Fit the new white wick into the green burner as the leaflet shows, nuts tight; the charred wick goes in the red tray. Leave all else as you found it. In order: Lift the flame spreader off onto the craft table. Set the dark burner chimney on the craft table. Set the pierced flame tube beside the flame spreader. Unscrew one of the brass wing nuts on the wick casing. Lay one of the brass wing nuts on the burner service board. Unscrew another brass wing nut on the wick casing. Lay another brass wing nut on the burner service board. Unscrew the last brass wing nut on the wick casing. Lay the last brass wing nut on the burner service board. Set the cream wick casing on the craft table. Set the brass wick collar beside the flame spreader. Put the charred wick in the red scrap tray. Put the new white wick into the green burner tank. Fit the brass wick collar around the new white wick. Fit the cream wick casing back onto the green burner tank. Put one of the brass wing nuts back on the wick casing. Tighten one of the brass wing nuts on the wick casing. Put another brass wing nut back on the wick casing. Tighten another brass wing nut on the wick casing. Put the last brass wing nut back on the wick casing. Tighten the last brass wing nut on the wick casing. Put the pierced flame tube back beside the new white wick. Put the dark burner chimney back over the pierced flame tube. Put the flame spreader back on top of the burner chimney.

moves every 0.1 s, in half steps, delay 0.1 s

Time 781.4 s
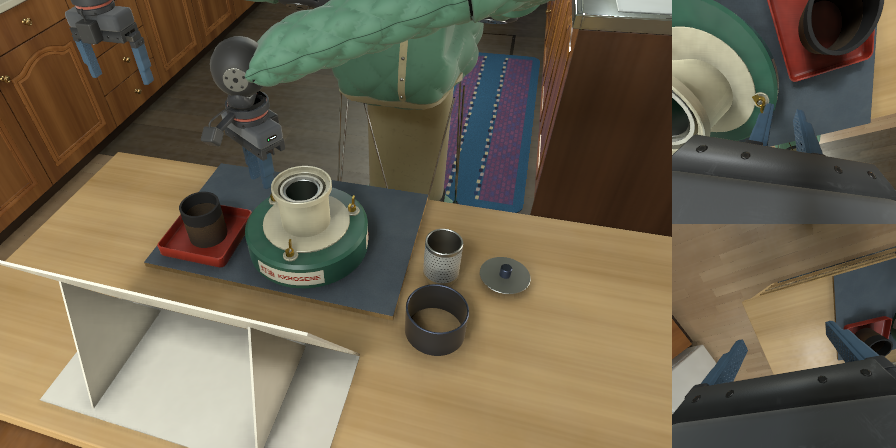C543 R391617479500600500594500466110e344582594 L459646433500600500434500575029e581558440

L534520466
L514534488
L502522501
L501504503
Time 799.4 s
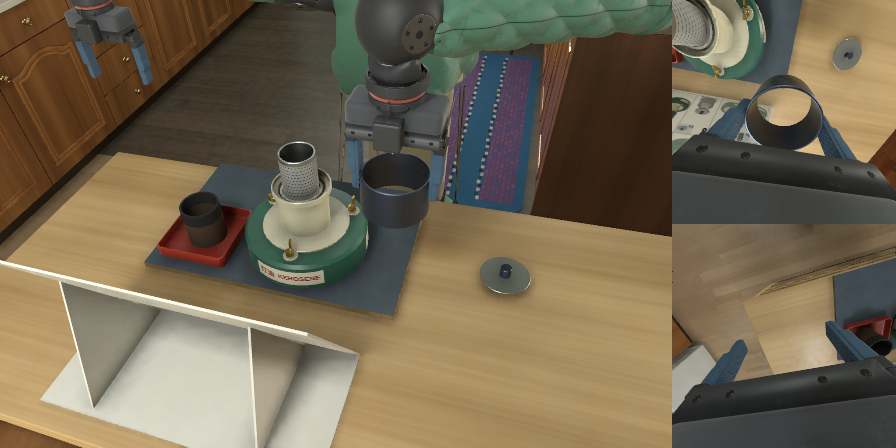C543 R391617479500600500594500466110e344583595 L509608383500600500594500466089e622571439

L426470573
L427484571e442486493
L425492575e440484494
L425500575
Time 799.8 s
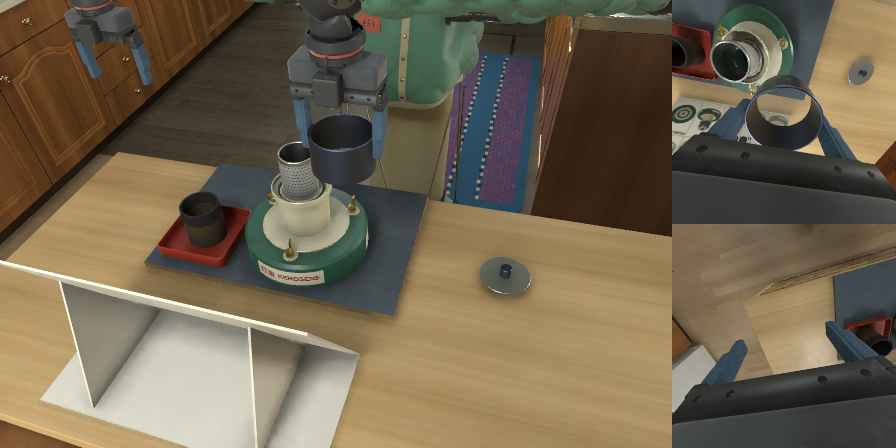C543 R391617479500600500594500466110e344583595 L492605399500600500594500466089e612566439

L429508570
L447510554
L465506537
L483502521
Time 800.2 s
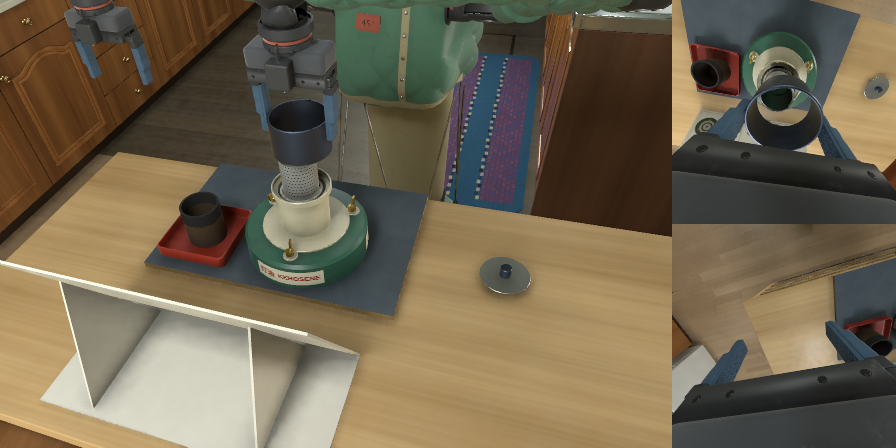C543 R391617479500600500594500466110e344583595 L480607410500600500594500466089e604565438

hold
hold
hold
hold
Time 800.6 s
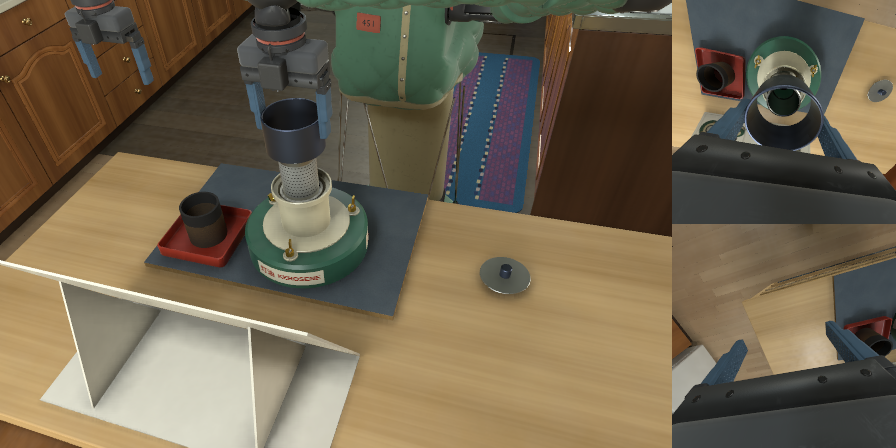C543 R391617479500600500594500466110e344583594 L479607411500600500594500466089e602565438

L502516501e489510495
L502540501e490520492
L504558502e493532486
L504564502e494538484
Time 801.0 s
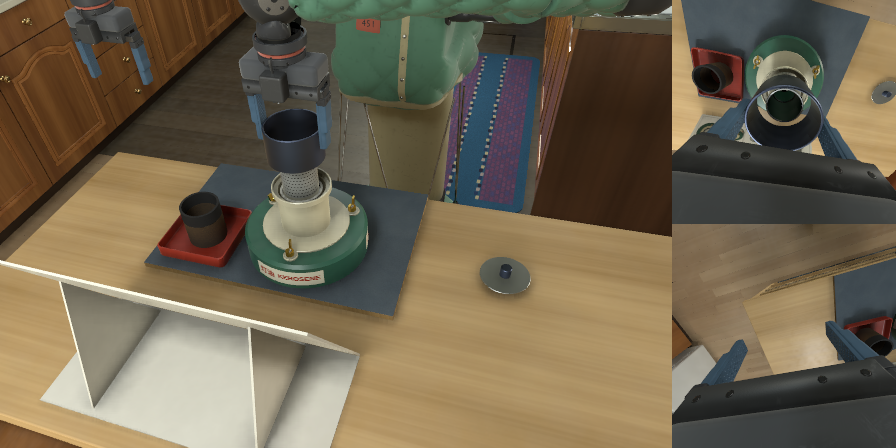C543 R391617479500600500594500466110e344583595 L479615411500600500594500466089e603568437

L504554502e490532487
L501534503
L501524503
L503520503
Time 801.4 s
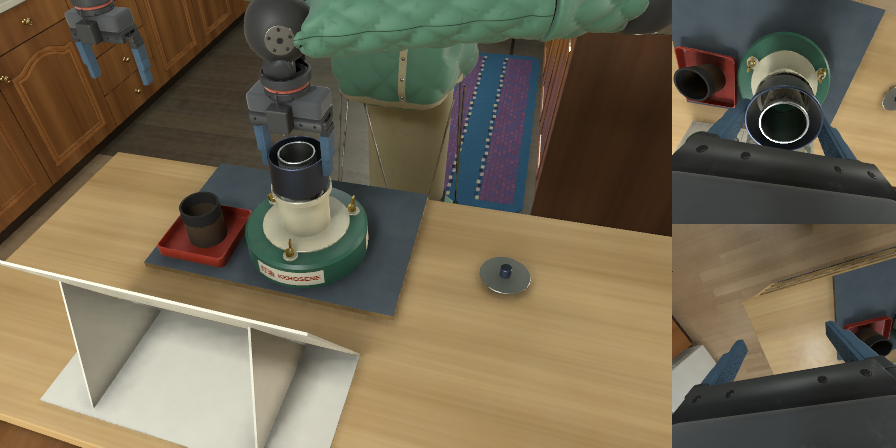C543 R391617479500600500594500466110e344583595 L478625411500600500594500466089e603572435

L504512502
hold
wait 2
L504498502500500500518
hold
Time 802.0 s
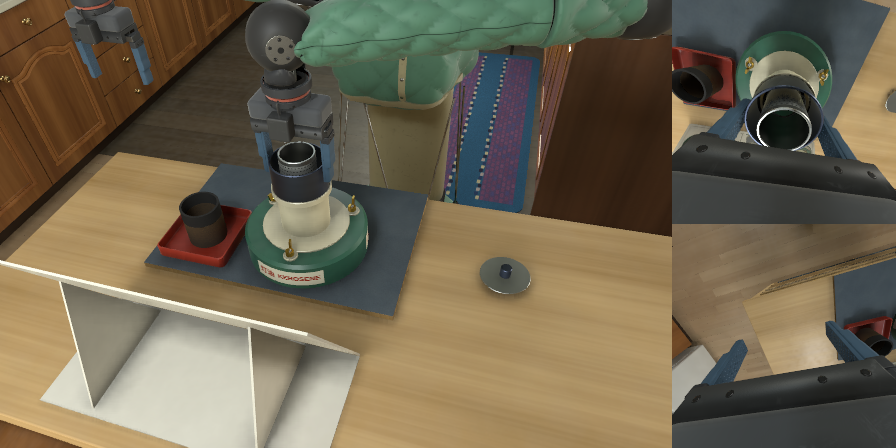C543 R391617479500600500594500466110e344583595 L479627411500600500594500466089e603573435

hold
hold
L502484501
L501464503
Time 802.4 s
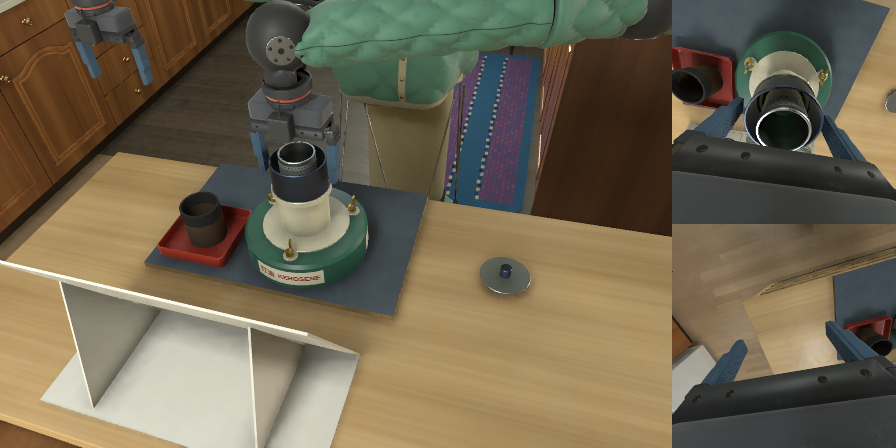C543 R391617479500600500594500466110e344583595 L479627411500600500594500466107e604573435

L503436503
L504414502e485470509
L509402499e486460514
L519396497
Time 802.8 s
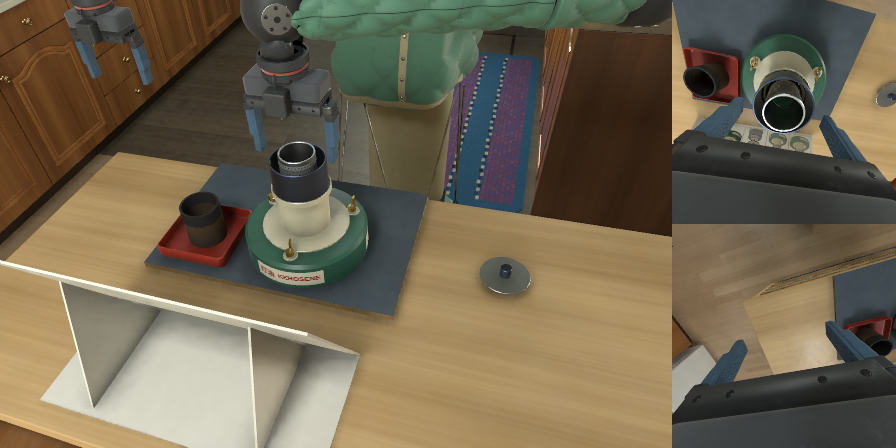C543 R391617479500600500594500466110e344583595 L479612411500600500594500466107e603565438

L538418492500500500460
L561446484500500500460
L576484480500500500460
L585522479500500500460e560524501
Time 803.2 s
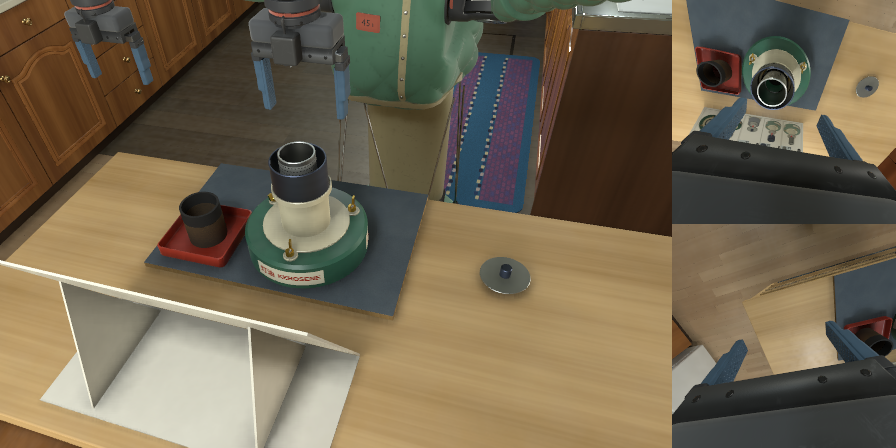C543 R391617479500600500594500466110e344583594 L486598409500600500594500466088e608562440

L585548479e565534501
L579558481e559542499
L577564482e559546499
L577566482e558546501
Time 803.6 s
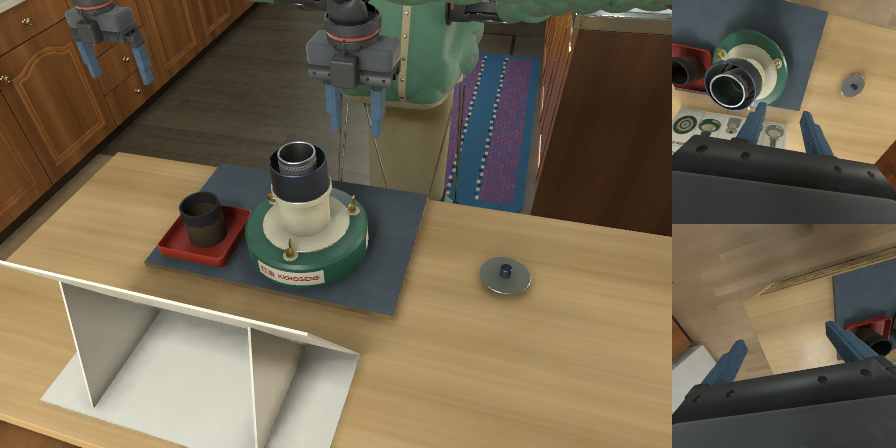C543 R391617479500600500594500466110e344583595 L506608404500600500594500466048e628570441

L577566482e557546504
L578564480e553542507
L575564481
L577566482
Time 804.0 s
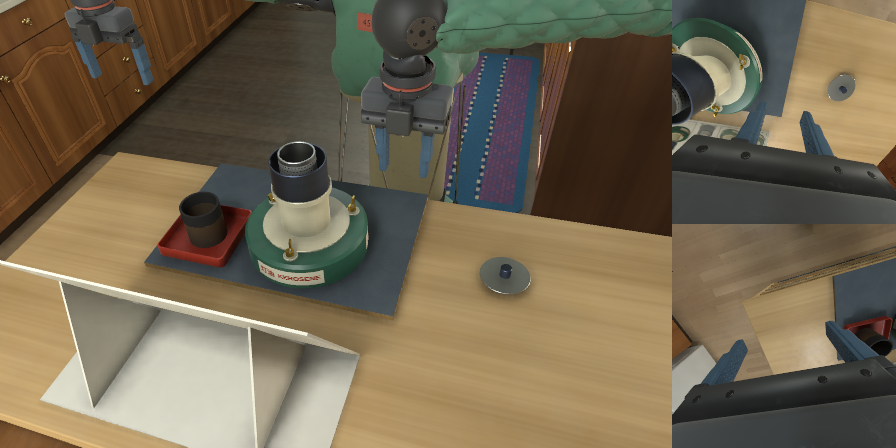C543 R391617479500600500594500466110e344583595 L520622400500600500594500466048e639577443

L577566482
L576564480
L578566480e546540515
L577566482e546532519
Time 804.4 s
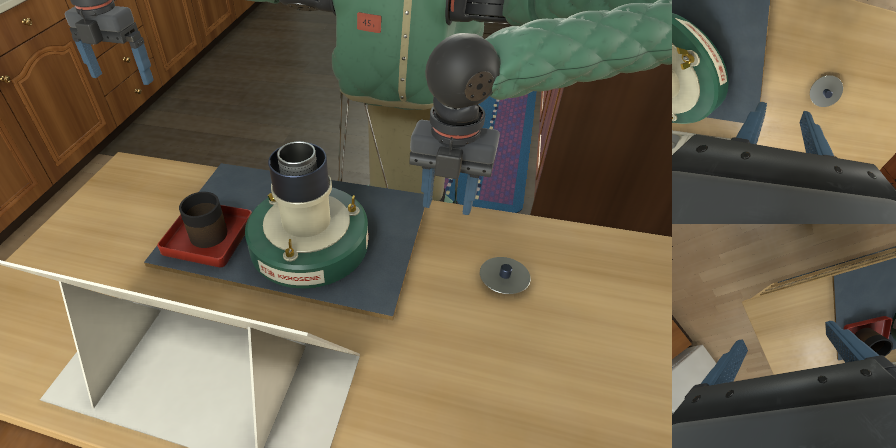C543 R391617479500600500594500466110e344583595 L539639395500600500594500466048e656588448

L575564481
L575562481
L564554486
L548540490
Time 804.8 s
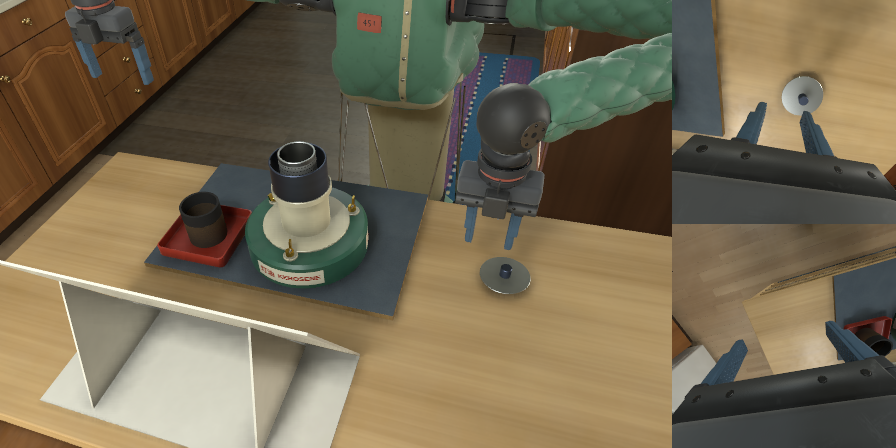C543 R391617479500600500594500466110e344583595 L555653391500600500594500466048e666595453

L528522494
hold
hold
L499496502
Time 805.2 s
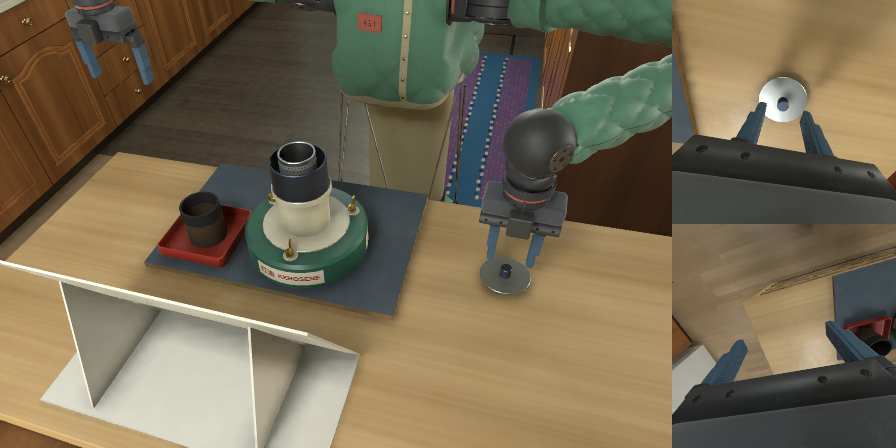C543 R391617479500600500594500466110e344583595 L560658389500600500594500466048e668597455

hold
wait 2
L499498502
hold
hold
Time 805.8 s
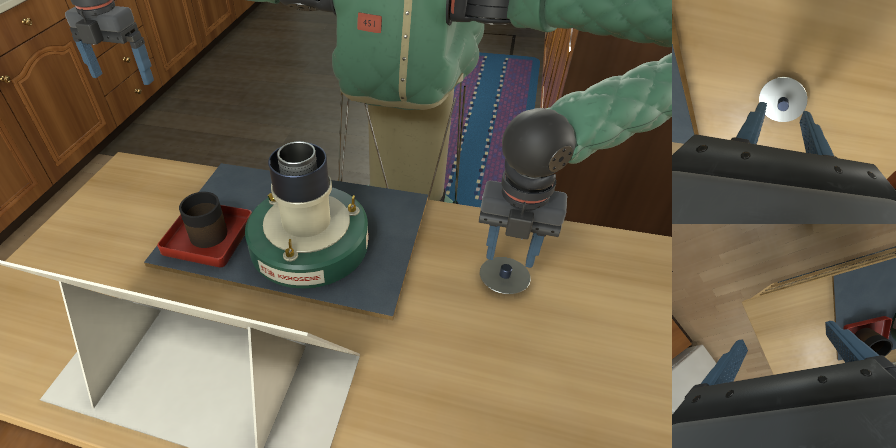C543 R391617479500600500594500466110e344583595 L560658389500600500594500466048e668597455

L501496503
hold
L501500503
L501516503
L501532503
L499536502e490508492
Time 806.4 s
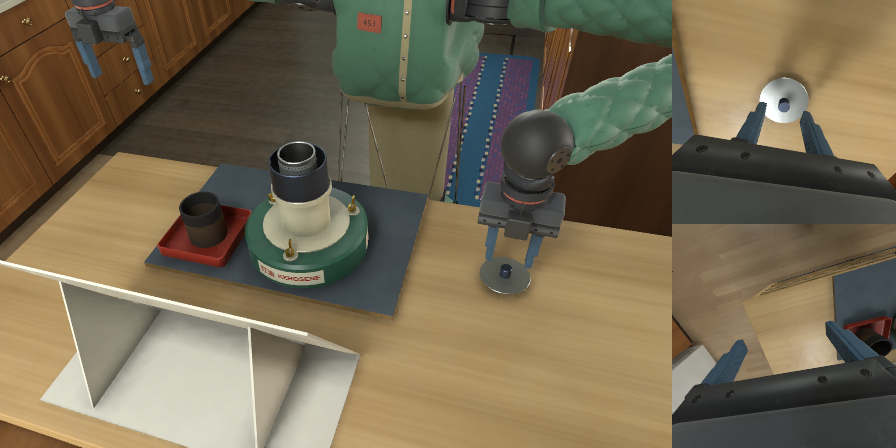C543 R391617479500600500594500466110e344583595 L560661390500600500594500466048e668599454

L501532503
L502516501
L502504501
hold
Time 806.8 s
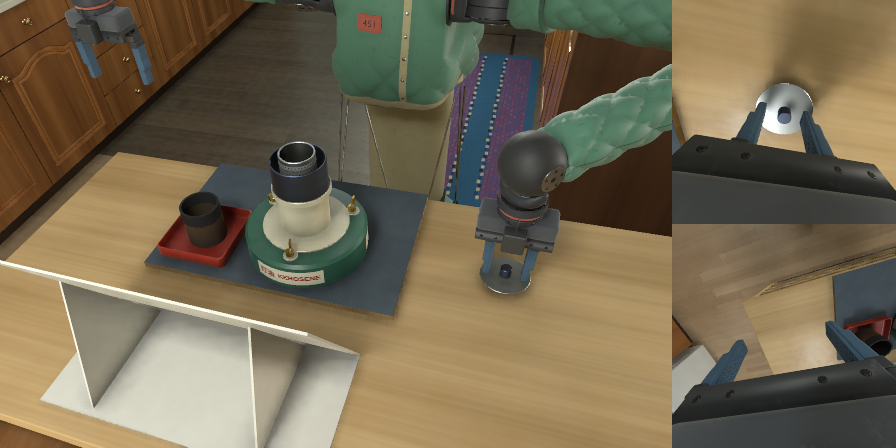C543 R391617479500600500594500466110e344583595 L559666389500600500594500466048e668599454

hold
L501498503500500500460
L501498503500500500460
L501498503500500500460
L501496503500500500460
hold
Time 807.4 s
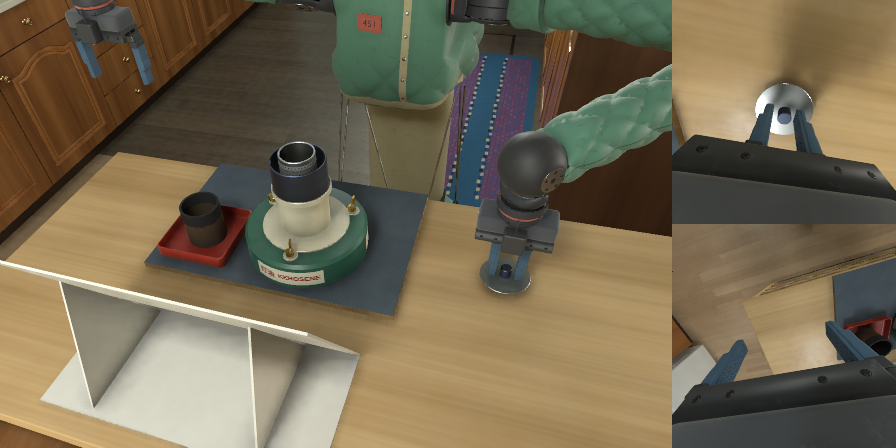C543 R391617479500600500594500466110e344583595 L559667390500600500594500466019e668599454

hold
L500484500
L499460502
L487434505
